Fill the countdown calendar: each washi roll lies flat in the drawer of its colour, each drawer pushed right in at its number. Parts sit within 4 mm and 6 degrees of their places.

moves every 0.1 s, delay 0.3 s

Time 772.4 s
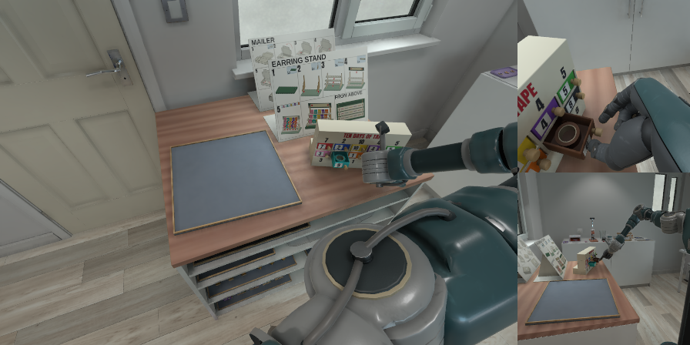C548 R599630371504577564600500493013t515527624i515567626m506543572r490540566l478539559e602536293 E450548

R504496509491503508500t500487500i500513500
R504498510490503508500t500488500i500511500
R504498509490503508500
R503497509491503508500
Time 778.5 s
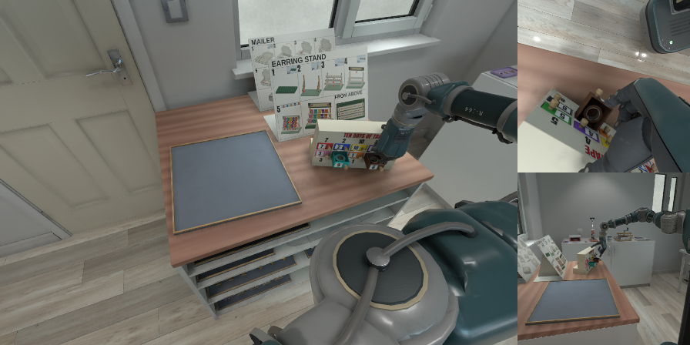C548 R596615381505570571497572430063t515492624i515597626m506543574r490540566l478539559e605540287 E450548

R499513498505500499500
R499513499504500499500t500505502
R499512499503500500500t500509503
R499510500503500500500t500514505e501507500
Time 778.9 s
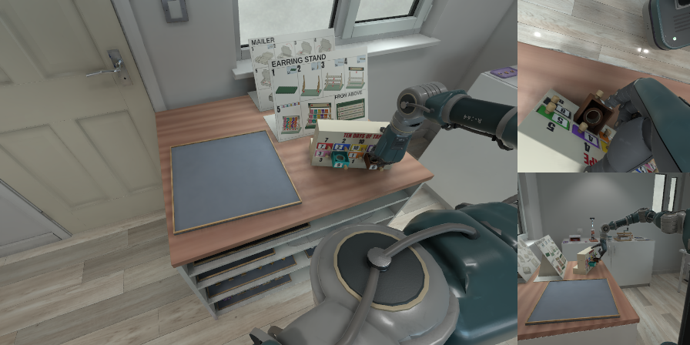C548 R596619380505567574497574433069t515486622i515597626m506543574r490540566l478539559e605541286 E450548

R499506501503500500500t501518506e501506499
R499502502503500499500t501522507e501505499
R499500502502500499500t501524508i500505499e500502501
R499500502501500500500t501525507
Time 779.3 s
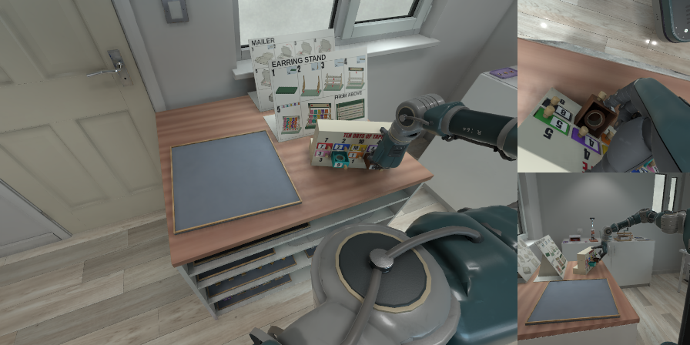C548 R596621381505561579497579439077t514479619i515597626m506543574r490540566l478539559e606542285 E450548

R499501502501500500500t501525506i500502499
R498502502501500500500t501525506
Rt501525505i500497501
R499503500499500500500t501525504
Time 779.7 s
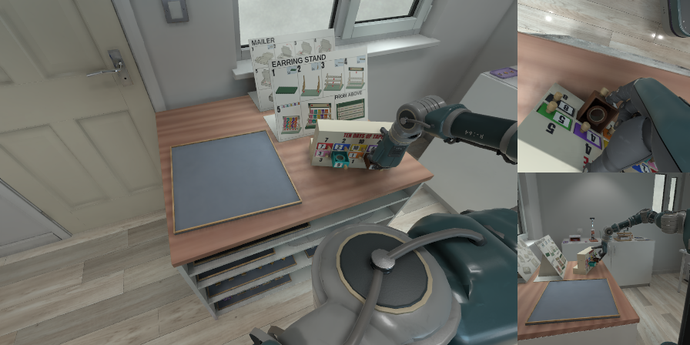C548 R597620382505557582497582443073t515485622i515604624m506543574r490540566l478539559e607543283 E450548

Rt501525504i500494502
Rt501526504i500493502
Ri500492503
Rt501527504i500492503
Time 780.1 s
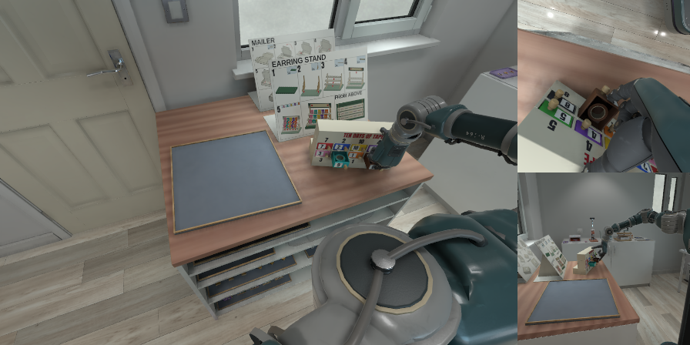C548 R596620382505555583497583445071t515489623i515607623m506543574r490540566l478539559e607543282 E450548

R499505500500500500500i500491503
R499505501501500500500t501528504i500491503
R499505501502500500500i500492502
R499505501503500499500t502529504i501492502
